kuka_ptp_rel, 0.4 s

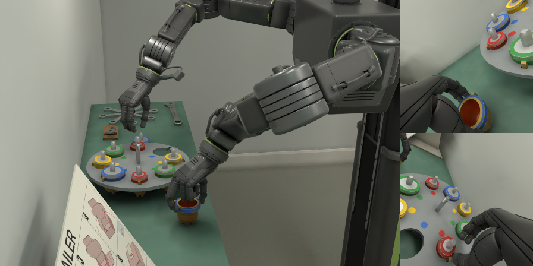R joints 99 43 -114 106 70 -38 35, 536 -96 899, 0 0 -100, 76 65 0, 22, tips 13 21 104, 20 56 105, 6 56 105, -8 35 51, -18 35 46. L joints 95 47 -127 131 33 -77 118, 434 183 829, 0 0 -100, -95 -30 0, 49, tips 13 -9 105, 20 -71 105, 5 -71 105, -8 -34 53, -18 -33 48. Torso joints 685. Base. Camera 539 1175 1419, -12 -91 -39, -99 13 1

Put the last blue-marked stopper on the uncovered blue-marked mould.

R: PTP_REL {A1 0.19, A2 11.74, A3 -3.68, A4 -0.30, A5 8.46, A6 4.70, A7 -17.49}
R: GRIP(24.4)
R: SET_thumb({thumb_x 0.0, thumb_y 1.0, thumb_z 0.0})
R: SET_ring({ring_x 0.1, ring_y 0.0, ring_z 1.5})
R: SET_little({little_x 0.3, little_y -0.3, little_z 2.1})
L: PTP_REL {A1 6.36, A2 1.07, A3 0.75, A4 3.18, A5 5.66, A6 0.21, A7 -3.54}
L: GRIP(34.4)
L: SET_thumb({thumb_x -0.5, thumb_y -0.8, thumb_z -1.1})
L: SET_index({index_x -0.7, index_y 3.2, index_z -1.3})
L: SET_middle({middle_x 0.0, middle_y 2.6, middle_z -0.3})
L: SET_ring({ring_x 0.0, ring_y 0.1, ring_z -2.5})
L: SET_little({little_x 0.6, little_y -0.1, little_z -2.6})
